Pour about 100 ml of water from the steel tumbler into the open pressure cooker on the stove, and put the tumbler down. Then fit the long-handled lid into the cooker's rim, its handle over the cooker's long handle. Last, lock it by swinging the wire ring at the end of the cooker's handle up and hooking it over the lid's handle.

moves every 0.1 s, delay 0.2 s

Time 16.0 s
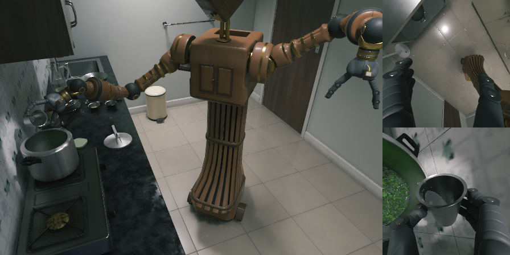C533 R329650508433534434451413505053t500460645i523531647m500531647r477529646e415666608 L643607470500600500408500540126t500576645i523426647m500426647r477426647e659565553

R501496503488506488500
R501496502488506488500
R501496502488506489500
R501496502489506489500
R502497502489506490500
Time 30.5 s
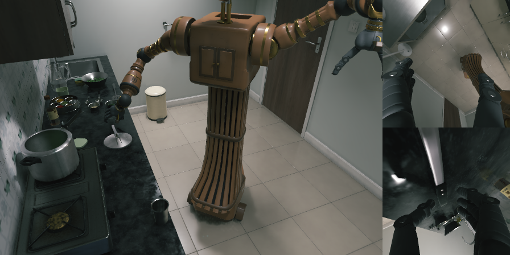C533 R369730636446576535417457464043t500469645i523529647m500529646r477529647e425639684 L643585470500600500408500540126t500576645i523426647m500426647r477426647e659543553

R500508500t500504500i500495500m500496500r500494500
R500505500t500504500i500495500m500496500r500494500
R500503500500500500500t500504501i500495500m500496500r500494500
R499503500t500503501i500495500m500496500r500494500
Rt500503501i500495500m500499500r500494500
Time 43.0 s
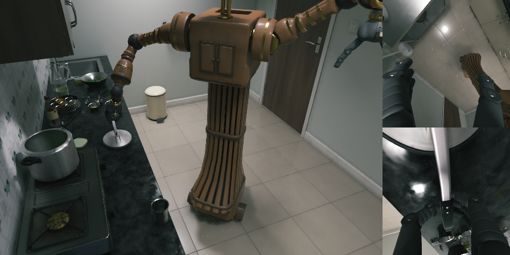C533 R372727634471594518409479464016t500483644i523506646m500517646r477517646e414616682 L643577470500600500408500540126t500576645i523426647m500426647r477426647e658536553

R500489500e506494504 L501490500e503488500
R500496500t500518490i500489495r500489496
R501499500499500500500t500514493i500492497m500487495r500496500
Ri500494498 L500500500
R500499500t500514492i500495499m500486495
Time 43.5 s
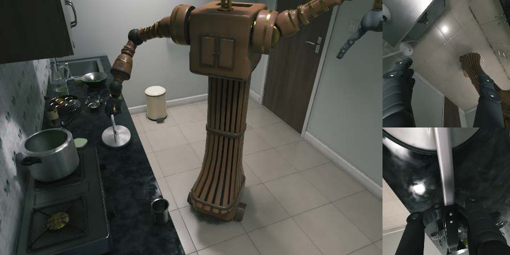C533 R372721633471594517409479464000t500499637i523496641m500509644r477501640e415609682 L643570470500600500408500540126t500576645i523426647m500426647r477426647e659528553

Rt500515491i500493498m500485494r500496499
R500502500t500516490m500484494r500495498e500503500 L501502500e500503500
R500508500i500492496r500494498e500510500 L501509501e500510500
R501516500i500492496e502520501 L501518501e501517500
R501522499t500516490m500483493e505529502 L501523500e502522500
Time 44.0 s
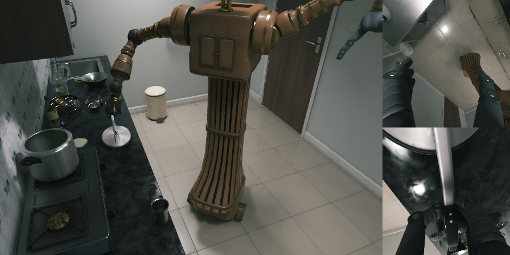C533 R372722634472594517409479465000t500499638i523496643m500510645r477501642e415609682 L643571470500600500408500540126t500576645i523426647m500426647r477426647e659528553

R500523499i500494498r500494497e504528502 L500522499e501522500
R500521499t500517489i500496499e501523500 L500521500e500521500
R501516500i500499500e496514499 L500517500e498518500
R501508500t500517489i500500501m500481492r500497499e491502496 L501510501e496512500
Rr500497499e493497497 L501502501
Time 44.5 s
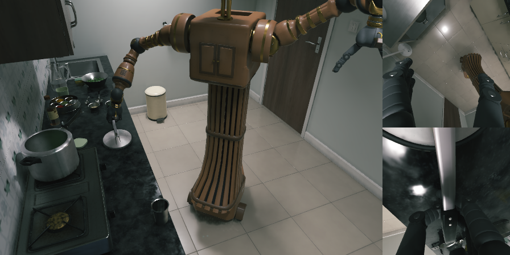C533 R372734633472594517409479465000t500501638i523491641m500511646r477498640e417623683 L643583470500600500408500540126t500576645i523426647m500426647r477426647e660539553

R500499500r500496499
Ri500498500m500479491
Rr500495498
Rm500480492
Rt500507496i500499500m500490497r500498500
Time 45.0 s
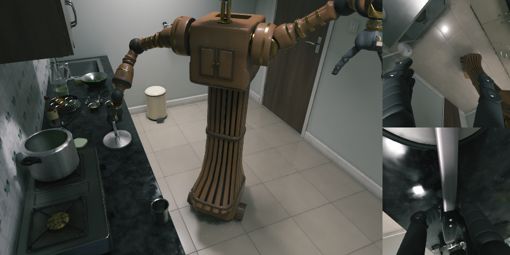C533 R372735633471594517409479464000t500504637i523491642m500512647r477497641e415623682 L643585470500600500408500540126t500576645i523426647m500426647r477426647e659542553

Rt500499500i500501500m500499500r500501500
Rt500498500i500503500m500501499r500503500
Rt500497500i500504500m500502499r500504500
Rt500497500i500505501m500503499r500505501
Rt500488503i500517503m500507500r500512503
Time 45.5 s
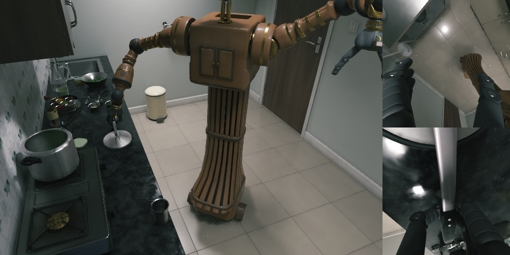C533 R372735633471594517409479464000t500501638i523491642m500513648r477498640e415623682 L643585470500600500408500540126t500576645i523426647m500426647r477426647e659542553

Rt500472506i500527504m500514500r500522505
Rt500467505m500511500r500521504
Rt500468503i500520502m500506499r500519503
Rt500475500i500512501r500512501
Rt500496501r500505501
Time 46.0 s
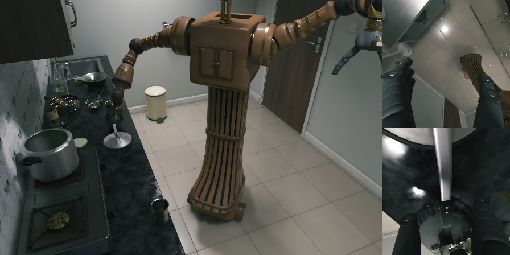C533 R372735633471594517409479464033t500475644i523516646m500525647r477520645e415623682 L643585470500600500408500540126t500576645i523426647m500426647r477426647e659542553

Rt500506501 L500500500
Rt500511501r500499500
Rt500510500r500499500
Rt500505500
hold
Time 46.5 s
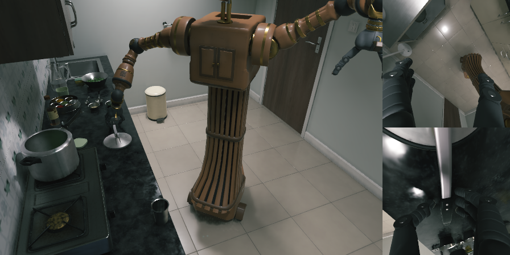C533 R372735633471594517409479464039t500469645i523525646m500526646r477527646e415623682 L643585470500600500408500540126t500576645i523426647m500426647r477426647e659542553

R500500500
hold
hold
hold
hold
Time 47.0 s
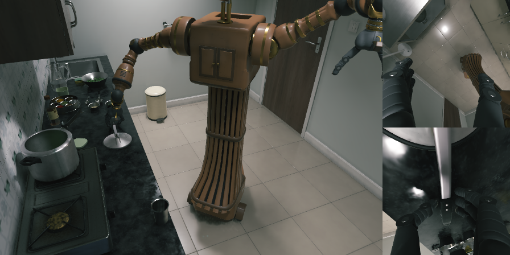C533 R372735633471594517409479464036t500472645i523526646m500526646r477526646e415624682 L643585470500600500408500540126t500576645i523426647m500426647r477426647e659542553

hold
R500499501501500501500
R500499501502501502500
R500499502503502504500
R499498503505503506500
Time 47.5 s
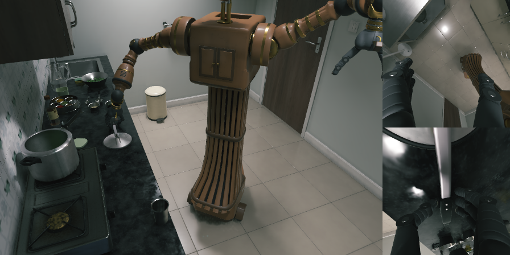C533 R372735634470594518409478464036t500472645i523526646m500526646r477526646e415624682 L643585470500600500408500540126t500576645i523426647m500426647r477426647e659542553

R499498503506503507500
R500498503506503507500
R500498503505503506500
R499498502503502505500
hold
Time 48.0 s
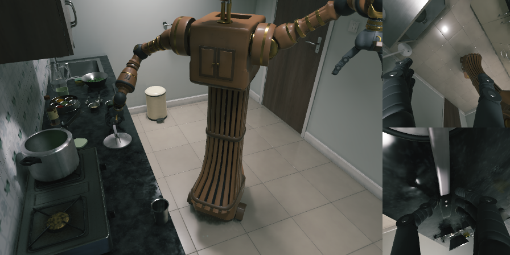C533 R371734635462588528410471467036t500472645i523526646m500526646r477526646e420632683 L643585470500600500408500540126t500576645i523426647m500426647r477426647e659542553

hold
hold
hold
hold
R500501500
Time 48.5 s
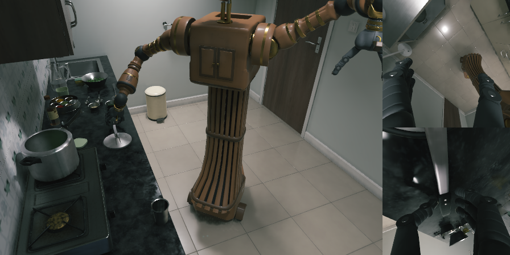C533 R371734636459586530411469468036t500472645i523526646m500526646r477526646e422635684 L643585470500600500408500540126t500576645i523426647m500426647r477426647e659542553

R500501501
hold
hold
R501500499
R504500495t500505500i500495500m500496500r500495500
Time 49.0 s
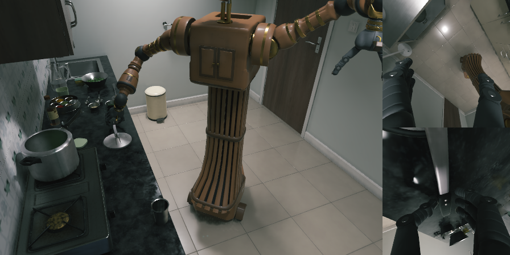C533 R371734636459586530411469468036t500472645i523526646m500526646r477526646e422635684 L643585470500600500408500540126t500576645i523426647m500426647r477426647e659542553

R506500490
R506500490m500496500
R504501493t500505500i500495500m500496500r500495500
R502502497t500505500i500496500m500496500r500496500
Ri500496500m500501500r500496500
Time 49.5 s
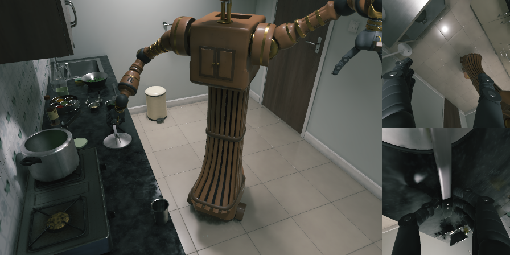C533 R373734632459586530411469468028t500477645i523521646m500522646r477522646e424639683 L643585470500600500408500540126t500576645i523426647m500426647r477426647e659542553

Rt500505500i500495500m500501500r500495500
Rt500500501r500499500
Rt500499500i500495500r500501500
Ri500495500
Ri500495500
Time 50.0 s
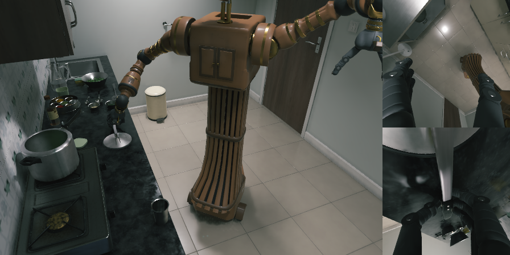C533 R374735632459586530411469468024t500480645i523515646m500522647r477518647e425641683 L643585470500600500408500540126t500576645i523426647m500426647r477426647e659542553

Ri500495500
Rt500501500i500499500
Rt500513495i500494497m500494498r500493498
Rt500524489i500489494m500488496r500487495
Rm500488496
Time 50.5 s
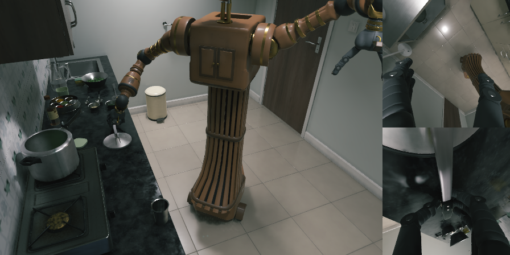C533 R374735632459586530411469468025t500480645i523511647m500522646r477519647e425641683 L643585470500600500408500540126t500576645i523426647m500426647r477426647e659542553

Rt500522490i500489495m500488497r500488496
hold
R500499500500500500500
Rm500488496
R500498500
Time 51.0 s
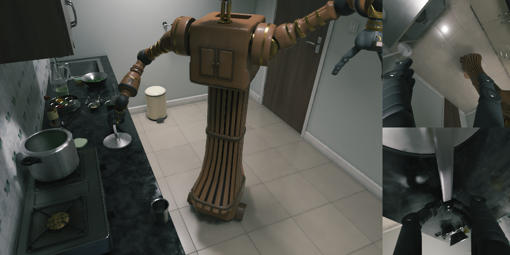C533 R374735632459586531411469468019t500483644i523509645m500520646r477517645e426642683 L643585470500600500408500540126t500576645i523426647m500426647r477426647e659542553

R500495500499500500500
R500490500497499499500
R499485499496499499500t500523489i500489495
R498483493496499499500t500526487i500487494m500486495r500487496
R495482485t500529484i500484492m500485494r500486495
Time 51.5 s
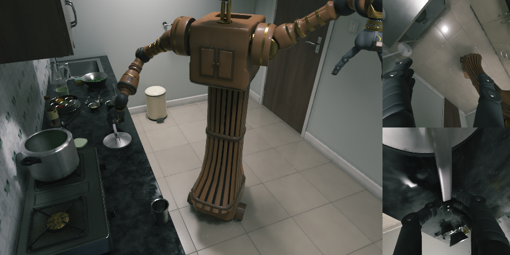C533 R373732632459587529411469467019t500483644i523509646m500520646r477516645e423638683 L643585470500600500408500540126t500576645i523426647m500426647r477426647e659542553

R492482480t500530483m500485494
R491484479498500499500
R493488483r500486496
R496492489
R498495494
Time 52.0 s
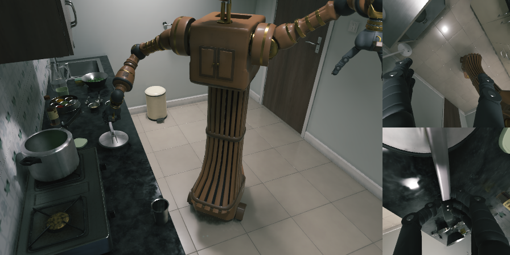C533 R370724623460588527411469468018t500483644i523509646m500519646r477516644e417631680 L643585470500600500408500540126t500576645i523426647m500426647r477426647e659542553

hold
hold
hold
R501499499498500499500
R501498499
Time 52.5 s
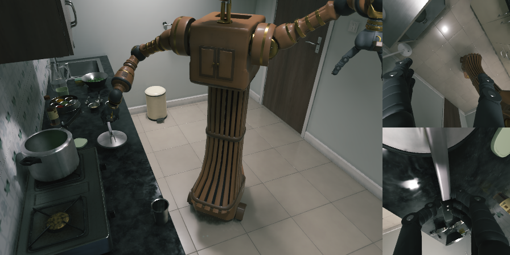C533 R369722621460588527411469468018t500483644i523509646m500519646r477516645e417633678 L643585470500600500408500540126t500576645i523426647m500426647r477426647e659542553

R501495496498499499500
R502491492498497498500
R505484486499495497500
R506476480500493495500
R504466473499492495500
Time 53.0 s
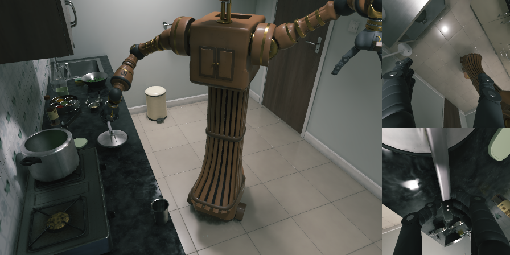C533 R369720619461589525411471465018t500483644i523509646m500519646r477516645e416631678 L643585470500600500408500540126t500576645i523426647m500426647r477426647e659542553

R500458469498493496500
R495454468498495497500
R491452469498496498500m500485494r500487497
R490450470498497499500
R491449472498497499500
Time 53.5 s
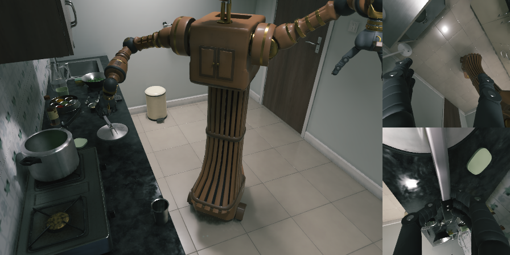C533 R369699604464591521414476454018t500483644i523509646m500519646r477516645e408619672 L643585470500600500408500540126t500576645i523426647m500426647r477426647e659542553

R492449475499495499500
R492447477499494499500
R489447478498494500500
R486449478496494502500
R484457471493493504500
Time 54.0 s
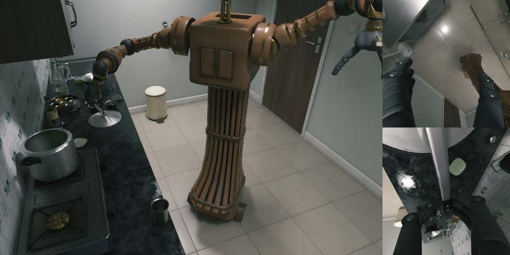C533 R364671590463591517419477447018t500483644i523509646m500519646r477516645e405619665 L643585470500600500408500540126t500576645i523426647m500426647r477426647e659542553

R482468462491492506500
R481481457490494506500
R481491454491497506500
R479495454492503504500
R476495454494509501500
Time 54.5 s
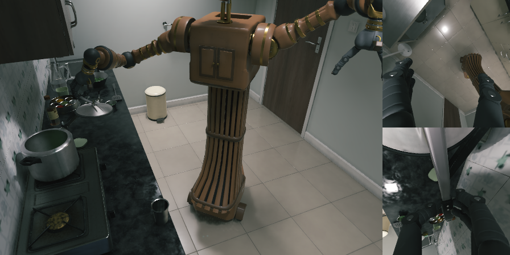C533 R355654571453588501428463441018t500483644i523508646m500519646r477516645e406634648 L643585470500600500408500540126t500576645i523426647m500426647r477426647e659542553

R477495457496513498500
R481495463498516496500
R485495469499518494500
R490496474500520494500
R497497480501521494500
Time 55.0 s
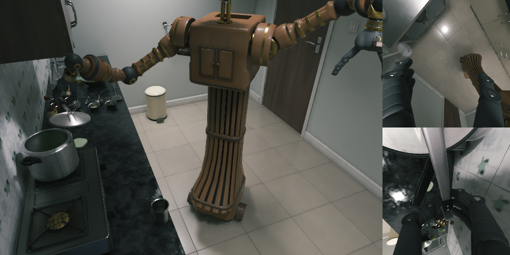C533 R343652548456590507416462460018t500483644i523508646m500519646r477516645e415641608 L643585470500600500408500540126t500576645i523426647m500426647r477426647e659543553

R503499485502521495500
R507501489502522498500
R511503491502521500500
R513504493502519501500
R512503495501516502500
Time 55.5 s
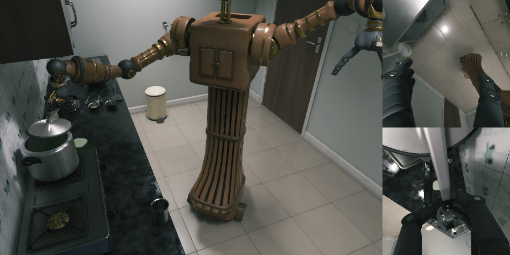C533 R343653539471592527404471494018t500483644i523508646m500519646r477516645e419623583 L643585470500600500408500540126t500576645i523426647m500426647r477426647e659543553

R510502496500512502500
R507501498500508502500
R504499499499505501500
hold
R500498500498500501500
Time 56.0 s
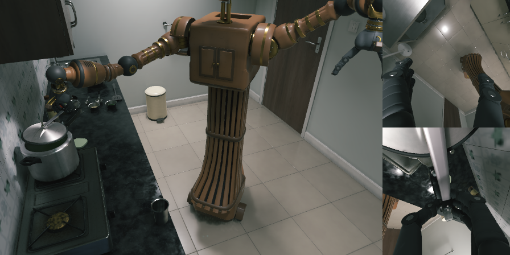C533 R349655537476589538407468516018t500483644i523508646m500519646r477516645e423616576 L643585470500600500408500540126t500576645i523426647m500426647r477426647e659542553

R500498500
hold
R501499499
R500502498
R499506498499501501500
